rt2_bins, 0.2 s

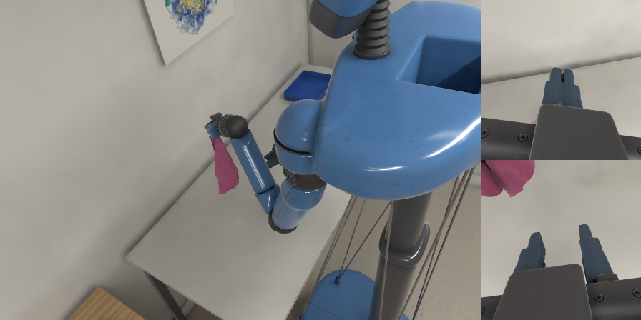R 465 -148 1034, 72 26 -64, 33 -94 0, 43. L 588 -12 1291, 82 -33 -47, -38 -93 0, 2. Base. Camera -194 735 2086, 50 -54 -68, -82 -55 -16

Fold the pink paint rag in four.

0 128 128 128 128 128 128 140 128 128 128 128 128 128 255 128 128 128
